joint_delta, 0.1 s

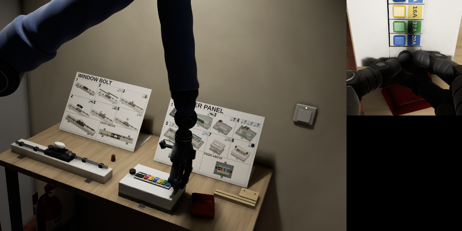R joints 14 132 -87 123 -16 9 123, 111 -806 85, 1 -1 -100, 83 -55 1, 4, tips 0 -16 175, 15 20 178, -15 -1 170. Torso joints 759. Base. Camera -966 -582 829, 90 -15 -40, -12 -99 9

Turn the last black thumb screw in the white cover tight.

R513501500500486501593496t500523489i500475490m500500500 B500500500
